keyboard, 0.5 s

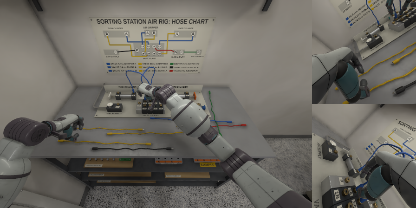R -79 559 636, -14 87 47, -71 -42 57, 33, tips 23 28 154, 34 80 155, 9 83 155. L -414 579 362, 1 100 6, -1 6 -100, 10, tips 24 -36 133, 26 -78 134, 9 -54 92. Base. Head 0 45. Camera 665, 0 71 71, 100 0 0

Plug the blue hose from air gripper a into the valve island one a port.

R> a21 r25 s46 q16 x9 thumb -1 2 -1 middle 0 -3 -1 L> x1 thumb -1 1 2 index 0 -5 2 middle -1 0 2
